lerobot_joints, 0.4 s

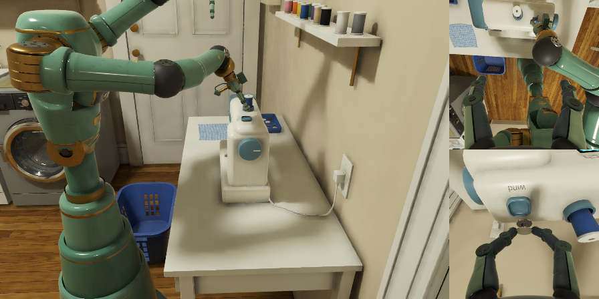R joints 83 -2 -83 64 51 -80 -23, 514 86 320, 50 0 -87, 0 100 0, 16, tips 0 -13 97, 0 13 96. L joints 126 30 -90 70 -67 115 -44, 413 138 582, 0 0 -100, 0 -100 0, 83, tips 0 50 96, 0 -49 97. Torso joints 485. Camera 409 -887 660, 3 89 -45, 100 -4 0
{"right_j1.pos": 83.5, "right_j2.pos": -2.0, "right_j3.pos": -83.1, "right_j4.pos": 64.4, "right_j5.pos": 51.5, "right_j6.pos": -80.5, "right_j7.pos": -22.8, "right_grip.pos": 19, "right_thumb_x.pos": 0.0, "right_thumb_y.pos": -13.2, "right_thumb_z.pos": 96.5, "right_index_x.pos": 0.0, "right_index_y.pos": 13.4, "right_index_z.pos": 96.4, "left_j1.pos": 125.9, "left_j2.pos": 29.7, "left_j3.pos": -89.8, "left_j4.pos": 70.2, "left_j5.pos": -66.6, "left_j6.pos": 115.2, "left_j7.pos": -44.2, "left_grip.pos": 100, "left_thumb_x.pos": 0.0, "left_thumb_y.pos": 49.7, "left_thumb_z.pos": 96.4, "left_index_x.pos": 0.0, "left_index_y.pos": -49.3, "left_index_z.pos": 96.7, "t1.pos": 485.4}

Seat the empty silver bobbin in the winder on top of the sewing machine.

{"right_j1.pos": 83.5, "right_j2.pos": -1.7, "right_j3.pos": -83.1, "right_j4.pos": 64.6, "right_j5.pos": 51.5, "right_j6.pos": -80.5, "right_j7.pos": -22.9, "right_grip.pos": 1, "right_thumb_x.pos": 0.0, "right_thumb_y.pos": -6.8, "right_thumb_z.pos": 94.5, "right_index_x.pos": 0.0, "right_index_y.pos": 4.5, "right_index_z.pos": 93.4, "left_j1.pos": 125.9, "left_j2.pos": 29.7, "left_j3.pos": -89.8, "left_j4.pos": 70.2, "left_j5.pos": -66.6, "left_j6.pos": 115.2, "left_j7.pos": -44.2, "left_grip.pos": 100, "left_thumb_x.pos": 0.0, "left_thumb_y.pos": 49.7, "left_thumb_z.pos": 96.4, "left_index_x.pos": 0.0, "left_index_y.pos": -49.3, "left_index_z.pos": 96.7, "t1.pos": 485.4}
